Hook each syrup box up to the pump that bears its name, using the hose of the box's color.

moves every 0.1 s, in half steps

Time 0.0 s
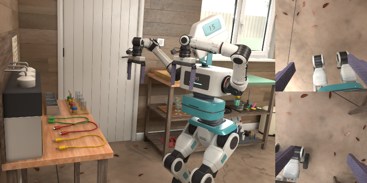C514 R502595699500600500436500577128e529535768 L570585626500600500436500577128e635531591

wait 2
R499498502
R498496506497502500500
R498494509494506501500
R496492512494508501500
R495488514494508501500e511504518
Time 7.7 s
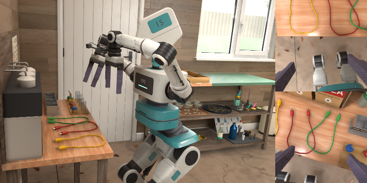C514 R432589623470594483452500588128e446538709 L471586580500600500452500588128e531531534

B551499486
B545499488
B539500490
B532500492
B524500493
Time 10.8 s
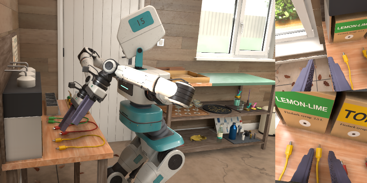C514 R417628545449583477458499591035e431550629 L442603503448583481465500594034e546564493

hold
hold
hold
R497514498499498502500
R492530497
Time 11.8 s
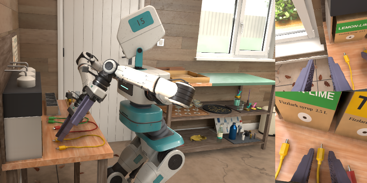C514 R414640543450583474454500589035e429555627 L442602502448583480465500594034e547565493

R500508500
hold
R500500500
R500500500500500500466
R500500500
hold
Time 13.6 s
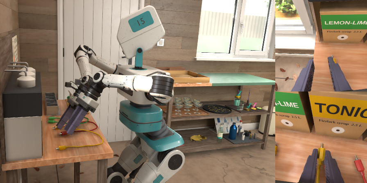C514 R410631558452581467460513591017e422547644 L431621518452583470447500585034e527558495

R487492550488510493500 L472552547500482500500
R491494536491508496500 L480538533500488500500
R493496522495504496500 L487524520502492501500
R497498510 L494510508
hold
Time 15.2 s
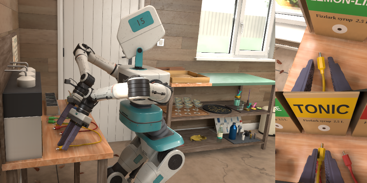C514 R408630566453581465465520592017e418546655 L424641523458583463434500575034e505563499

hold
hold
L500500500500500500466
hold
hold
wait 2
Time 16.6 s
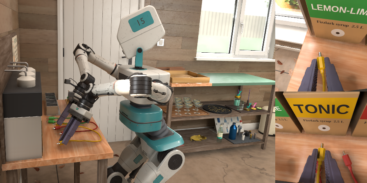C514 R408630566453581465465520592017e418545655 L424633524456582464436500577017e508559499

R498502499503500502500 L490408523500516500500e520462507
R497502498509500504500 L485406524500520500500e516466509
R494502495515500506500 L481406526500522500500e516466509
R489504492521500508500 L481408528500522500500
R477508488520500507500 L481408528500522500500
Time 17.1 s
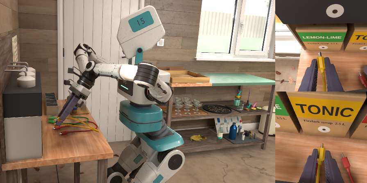C514 R406631564449582474464508593017e421545648 L420607531451583473452500587017e512549502

R468510486514500505500 L481410526500520500500
R468508489508500503500 L474422518500518500500
R478506493 L466438509500514500500
R489504494 L466464499500508500500
R497500498 L472488494
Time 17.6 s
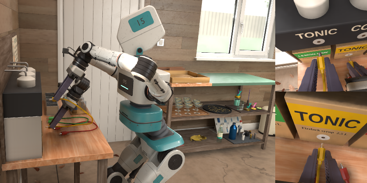C514 R400633562447583480465500594017e422548644 L413588535448583480465500594017e509544506

L484498495
L494500498
hold
hold
hold
R494500498 L492502497
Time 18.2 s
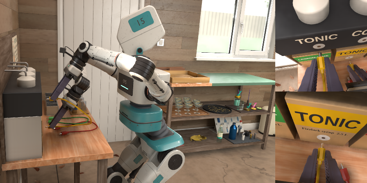C514 R400633562447582480464500593017e422548644 L411588534447583480465500594017e508544506

R488500496 L486502495500502500500
R486500495 L485502494
R486500495 L488500496
R490500497 L490500497
R492500497 L491500498
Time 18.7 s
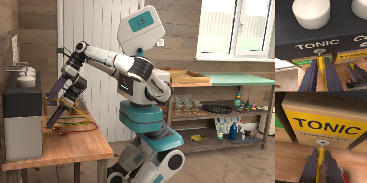C514 R397633561447583480465500594017e421549643 L407588533447583481466500594017e506545507

R492500497 L494500498
R492500497 L492500497
R491500498 L491500496e499494504
R488500496499500502500 L489500494499500502500
R482498494 L485500494
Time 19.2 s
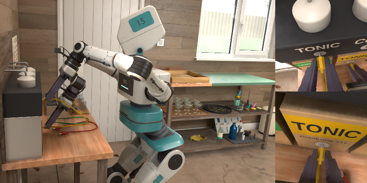C514 R395632560447583480465500594017e421550643 L405588532447583481466500594017e505544508

R478498493 L479500492
R474498491499500504500 L477500490499500504500
R470498490498500506500 L474500488
R464496488497500508500 L468500486498500509500
R461496488 L465500483
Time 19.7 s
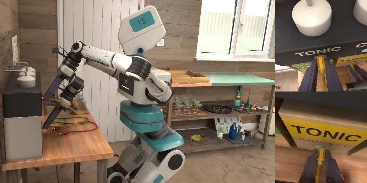C514 R393632559447583481464499593017e421551642 L403588531447583481466500594017e503545508

R463496489494500508500 L471498485
hold
hold
R484498495498500503500 L483500492499500504500
R496500499500500500500 L496500499499500502500
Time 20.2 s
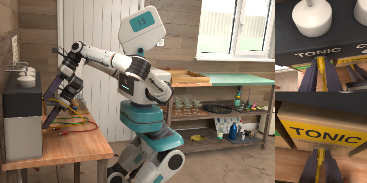C514 R392632559447583480464500593017e421552643 L403588531447583481466500594017e503545509

R500500500e506490499 L500500500
R503500502 L503500502
hold
hold
R503500502500500500517 L503500502501500498517
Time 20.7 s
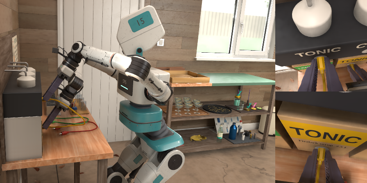C514 R392633559447582479464500593017e421550643 L403588531447582480466500594017e504545508

hold
L503500502
hold
hold
hold
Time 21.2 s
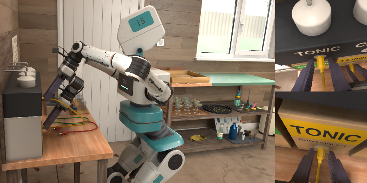C514 R393633559447582479464500593034e421550643 L404588532447583481466500594034e504545508

R502498501
R514488505
R528474513 L503498500
R534460531 L515488504
R531450551 L528476516
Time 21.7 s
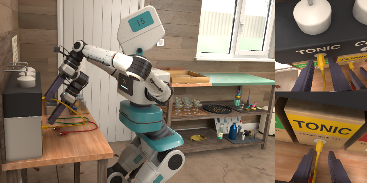C514 R399626564447582479464500593034e422545646 L406587532447583481466500594034e505544508

R513456572 L535468539500502500500
R492468587501502498500 L534466561500504500500
R482474594 L516480582500506500500
R480476596 L495496596500506500500e467472540
R480480596 L487504600500508500500e459472547
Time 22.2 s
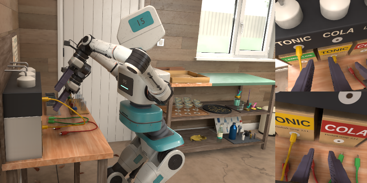C514 R397617589447582479464501593034e420538670 L410581553446583483470500595034e503538514

R482480597 L487504600500508500500
R483478595e511498601 L487504600500508500500
R483478595e517504603 L486504602500508500500
R483480595e520516603 L484502601502508501500
R483480595e524526604 L485506599503510500500
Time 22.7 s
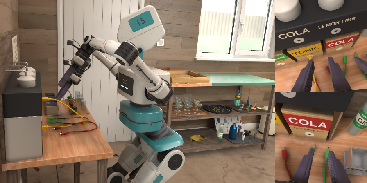C514 R392611616447583479464501593034e423540700 L406583581445583487477500597034e491533529

R482478594e528536602 L483516595501510498500
R482478594e534544598 L480532590500510500500
R483480595e537552593 L475554574500510503500
R483480592e533566585 L470572553502510501500
R483480585e530572570 L470586530500510500500
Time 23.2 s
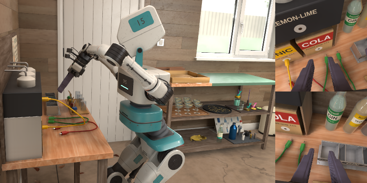C514 R387605642448583479464501593034e433554728 L400596601444583492486500599034e479536543

R485482576 L470594513500510500500
R488488556 L474596505502508501500
R492492534 L473592502502508501500
R495496516 L474586501500508500500
R499498504 L477576500500506500500
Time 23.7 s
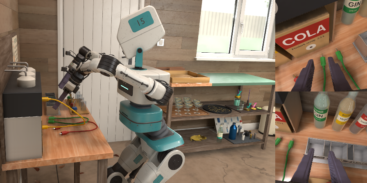C514 R385603653447583480465500593034e438566737 L392622602444583496494500600034e471548543

L484554501500504500500
L490534500
L494516501500502500500
hold
hold
hold
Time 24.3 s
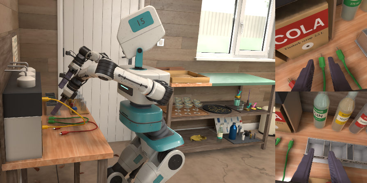C514 R385603653447583480465500594034e438566737 L390629603444583498496500600034e468553544

hold
L496516499
L491532498502498501500
L489544502e489516512
L487546500500498500500
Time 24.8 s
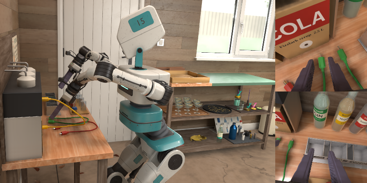C514 R385603652447583480465500594034e438565737 L388636603444583497495500600034e467556545

L490540500500498500500
L491528498
L496516499
L499508502
hold
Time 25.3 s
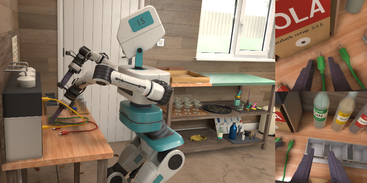C514 R385603653447583480465500594034e438565737 L387642603444583497494500600034e465560547

L500500500
L500500500500498500466
hold
L500500500
hold
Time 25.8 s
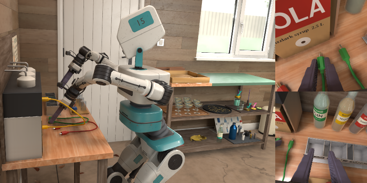C514 R385603653447583480465500594034e438565737 L387642603444583496493500600017e465560547

hold
hold
R500510487500502500500 L502486494
R499522472500506500500 L506470489
R501534453500510500500 L511452478502498501500
R501544438500514500500 L518442466504494501500
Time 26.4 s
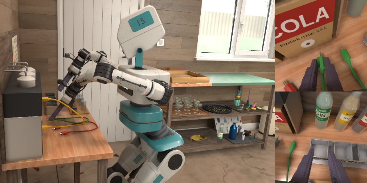C514 R385607647447583483469500595034e434560732 L388636600443582497492499600017e467556544

R503550430499516502500 L525450451509488502500
R503552427499514502500e452450411 L530468437512480501500
R501552428500514500500 L532482434513476502500
R500552430500516500500 L530490437516476502500
R501546436498514499500 L527494445514480501500
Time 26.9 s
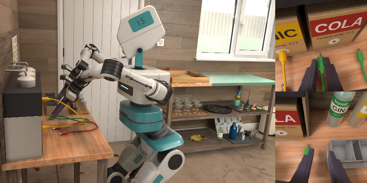C514 R386622627444582492484499599034e420548706 L396627584442581496475487596017e477551528

R501538446498510499500 L523494452512484501500
R502528464499508502500 L517496468506488502500
R502518477 L510498480504492501500
R500508487498502499500 L504498491
L501498496500498500500
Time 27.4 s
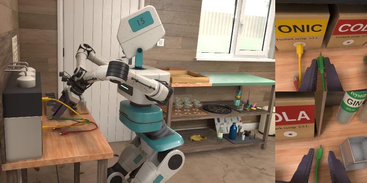C514 R386629617443582495491500600034e415548691 L400626576441581496466480592017e483551521

L500500500
hold
hold
hold
R496514502
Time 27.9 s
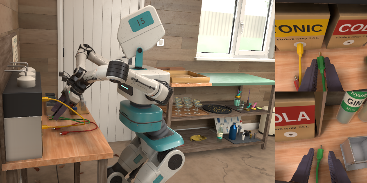C514 R386629617444583495491500600034e415548691 L400626576441581495465480592017e483551521

R492530501500502500500
R488544499500504500500e490514480
R488546496
R491538498500502500500
R493528500
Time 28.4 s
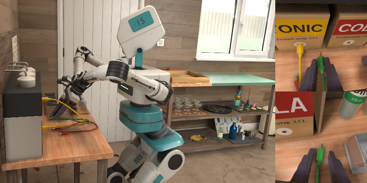C514 R383640617444583496493500600034e413552688 L400626576441581495465480592017e483551521

R496516499
R500508500
hold
hold
R500500500500502500466
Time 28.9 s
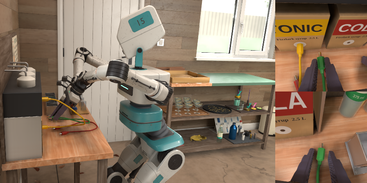C514 R383641617444583496494500600034e412554687 L400626576441581495465480592017e483551521

hold
hold
hold
hold
hold
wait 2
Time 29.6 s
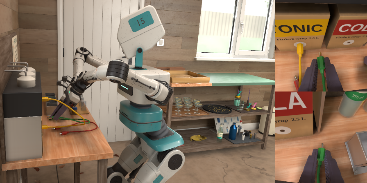C514 R383641617444583497494500600017e412554687 L400626576441581495465480592017e483551521

R500492500 L507480498
R503482500 L514458498
R506470499500498500500 L522434497498500499500e528462499
R508460499 L528416496497500498500
R510450493500496500500 L532404497497500498500
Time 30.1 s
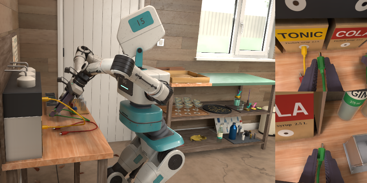C514 R384635617444583496493500600017e414551689 L404612575442581494465481592017e489544520

R512446484502494501500 L532404494497500498500
R512448477502492501500 L534408485496500499500
R513448472500492500500e513472492 L539414475494500498500
R513448470500490500500e515472494 L545428454
R513448470500490500500e513476492 L548446436497500498500
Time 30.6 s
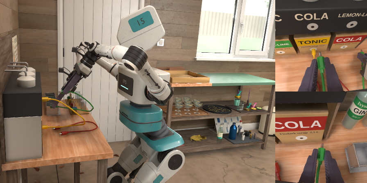C514 R387620610444582492486500599017e417544687 L415587569443581491465485593017e502536517

R513450470500490500500 L548468421495500496500
R512450471500490500500 L546486412e568516453
R513448472500490500500 L546496409497500498500e573526453
R515448471500490500500 L546500407496500499500e571534456
R513450470500490500500 L544504408494498498500
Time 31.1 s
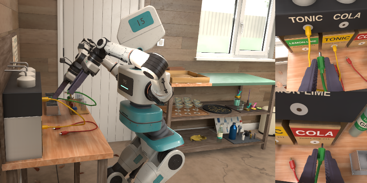C514 R391607603445583487477500597017e420538685 L427583547444582489466488593017e522542503

R513450470500490500500 L542510409
R513448472500490500500 L535528411495500496500
R512448471499490502500 L526548419495500496500
R503456472499492502500 L511568436494500498500
R495464474500494500500 L499584452494500498500e524538485
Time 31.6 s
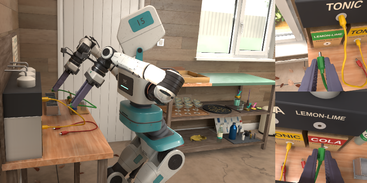C514 R394592594446582482467500595017e423534681 L436593522445582486465493594017e536556495

R486476479500494500500 L489594464e510532490
R479488484 L484596475496500499500e497530490
R480496490 L474594491496500499500
R486500495 L467588507
R492500497 L457574530497500498500
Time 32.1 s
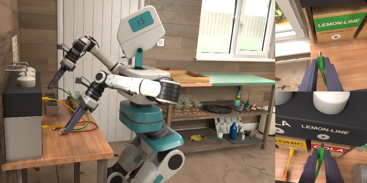C514 R390589590447582480465500594017e422535679 L432617517447583483465497594017e532563493

L447560547496500499500
L439548547497500500500
L441538531e423494522
L452524514500500500500e447496517
L466512502
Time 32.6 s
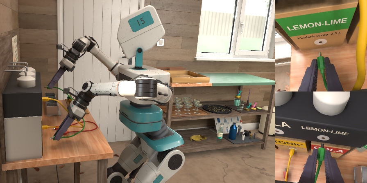C514 R390589590447582480465500594017e422535678 L416632526448583480464500593017e511562497

L481504498
hold
hold
hold
R494500498 L494500498
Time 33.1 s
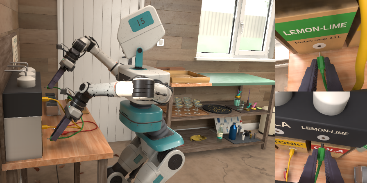C514 R389589590447582480465500594017e422535678 L413633526447583480465500594017e510562498

R490498497 L488500496
R488498496 L485500496
R488500496 L488500496
R490500497 L491500496
R492500497 L492500497
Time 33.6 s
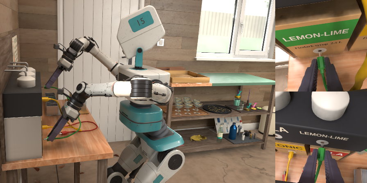C514 R386588589447582480465500594017e422535678 L410633525447583480465500594017e508563498

R492500497 L491500498
R492500497 L491500498
R490500497 L491500496500500500500
R488500496 L489498494499500502500
R485500496499500502500 L486498495
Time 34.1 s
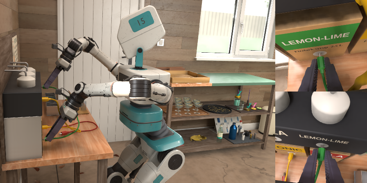C514 R385588588447583481465500594017e421536676 L408633524447582480465500594017e506563499

R482500494 L483498492
R480500493 L480498490
R478500493 L479498492
R473500492496500505500 L474498488499500504500
R470500490 L470496487498500506500
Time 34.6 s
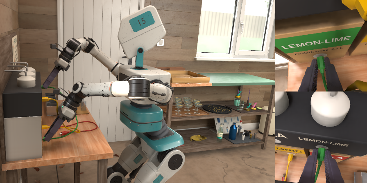C514 R383588588448583480465500594017e421537676 L406633524448583481465500594017e505563499

R466500489497500508500 L466496485497500508500
R466498489497500508500e503496500 L465494483
L469494484
hold
hold
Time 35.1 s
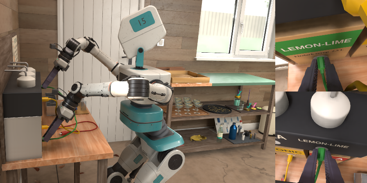C514 R383588587447583481465499594017e421536675 L405633523448583481465500594017e504563500

R482500494498500503500 L483496492498500506500
R496500499499500502500 L497500498499500504500
R502500501 L500500500500500503500
R503500502 L504500501
R503500502498500499500
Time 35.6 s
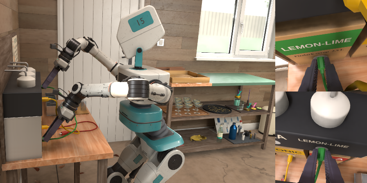C514 R383588587447582480465500593017e421536676 L405633523446582480465500594017e505563499

hold
hold
R504500501501500498517 L504500501500500500517
hold
hold
